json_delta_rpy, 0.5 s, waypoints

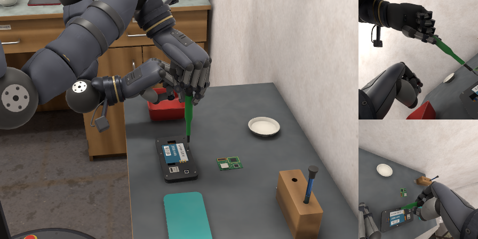R 472 -91 1021, -3 -15 -99, 93 -38 3, 3, tips 15 34 124, 16 59 125, 6 45 63, -10 43 56, -22 42 50. L 456 31 962, 82 31 -49, -51 -1 -86, 0, tips 21 -44 80, 18 -48 125, 6 -43 74, -10 -40 67, -22 -39 60. Base. Camera 509 -868 1489, -6 83 -56, 100 7 -1

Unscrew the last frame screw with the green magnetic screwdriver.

{"right": {"position": {"x": -0.2, "y": 0.1, "z": -2.8}, "grip": 0.00, "thumb": {"thumb_x": 1.6, "thumb_y": 18.2, "thumb_z": -6.2}, "index": {"index_x": 2.9, "index_y": -17.7, "index_z": -7.0}, "middle": {"middle_x": -0.1, "middle_y": 0.1, "middle_z": 0.0}, "ring": {"ring_x": -0.3, "ring_y": -0.6, "ring_z": -0.3}, "little": {"little_x": 0.4, "little_y": 0.0, "little_z": 0.0}}, "left": {"position": {"x": -0.3, "y": -0.1, "z": 0.2}, "thumb": {"thumb_x": 0.1, "thumb_y": 0.3, "thumb_z": -0.5}, "index": {"index_x": -0.4, "index_y": 0.3, "index_z": -0.3}, "middle": {"middle_x": 0.0, "middle_y": 0.2, "middle_z": 0.5}, "ring": {"ring_x": 0.0, "ring_y": 0.0, "ring_z": -0.1}, "little": {"little_x": 0.3, "little_y": -0.2, "little_z": 0.1}}, "base": {"forward": 0.2, "left": -0.1, "turn_left": 0.0}}
